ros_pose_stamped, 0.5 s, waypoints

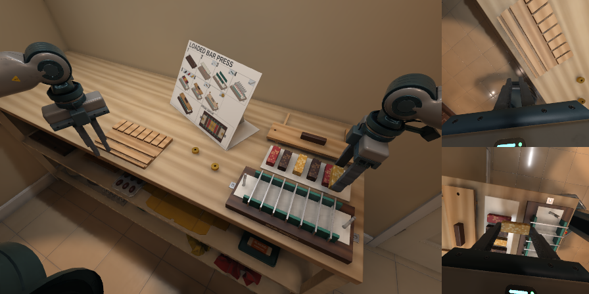R 556 -199 100, 2 7 -100, -99 17 -1, 80. L 429 490 125, 0 0 -100, 80 -59 0, 20. Base. Camera 132 25 563, 67 20 -72, 29 -96 0
right_pose: {position: {x: 0.5560, y: -0.1990, z: 0.1003}, orientation: {x: -0.644, y: 0.764, z: 0.021, w: 0.031}}
right_gripper: {position: 0.0804}
left_pose: {position: {x: 0.4289, y: 0.4905, z: 0.1254}, orientation: {x: 0.893, y: 0.450, z: 0.000, w: 0.001}}
left_gripper: {position: 0.0197}
base: {forward: 0.0000, left: 0.0000, turn_left: 0.000}

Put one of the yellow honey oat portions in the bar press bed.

right_pose: {position: {x: 0.4693, y: -0.1115, z: 0.1193}, orientation: {x: -0.638, y: 0.763, z: 0.071, w: 0.082}}
right_gripper: {position: 0.0769}
left_pose: {position: {x: 0.4293, y: 0.4904, z: 0.1253}, orientation: {x: 0.893, y: 0.450, z: 0.001, w: 0.001}}
base: {forward: -0.0004, left: 0.0000, turn_left: 0.000}
